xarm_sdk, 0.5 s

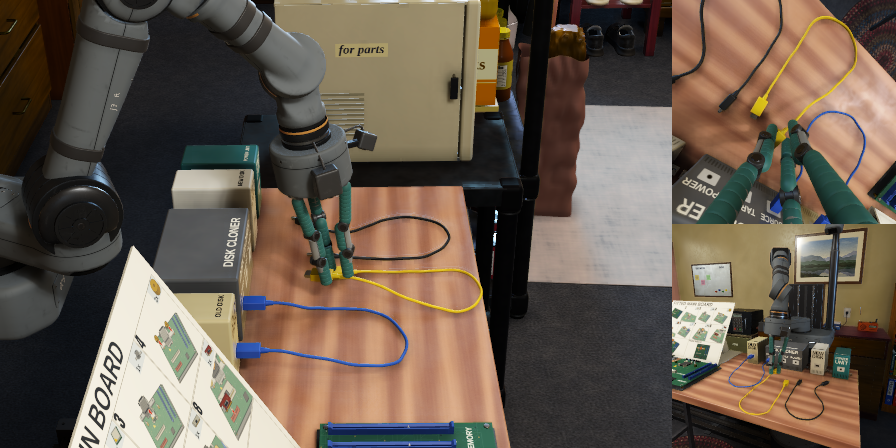R 514 37 899, 16 -3 -99, 97 -17 16, 21. Camera 543 -1189 1727, -2 85 -52, 100 1 -2
arm.set_servo_cartesian([514.0, 37.4, 899.3, 170.7, -0.1, 80.2])
arm.set_gripper_position(139)

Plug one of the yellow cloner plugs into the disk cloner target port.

arm.set_servo_cartesian([467.2, 29.9, 924.9, 170.9, 0.2, 88.0])
arm.set_gripper_position(0)
